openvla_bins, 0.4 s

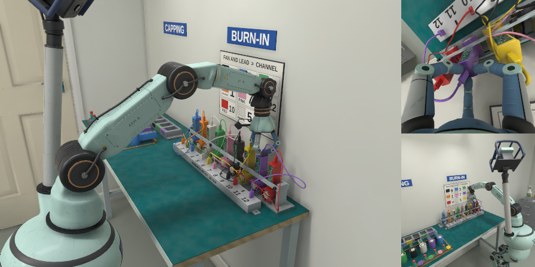R 233 78 1217, 4 97 23, 51 -22 83, 21, tips 0 -18 133, 17 9 133, -16 9 132. Base. Camera 683, -1 -93 -37

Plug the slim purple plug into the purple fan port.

128 124 125 128 128 128 40 128 128 128 128 128 128 128 128 128 128 128 128
